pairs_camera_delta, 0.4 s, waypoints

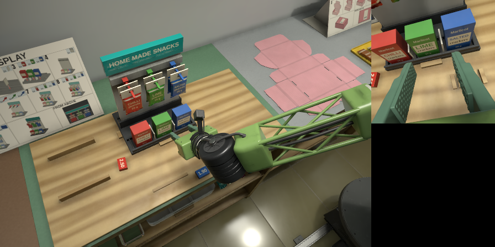R -14 26 779, -42 -22 88, 87 -38 31, 52. Base. Camera 806, 5 -57 -82

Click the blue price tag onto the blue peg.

position x=+42 y=+64 z=+4 rotation rx=-23.2 ry=+10.5 rz=-8.3 | base forward=+0 left=+0 turn_left=+0.0
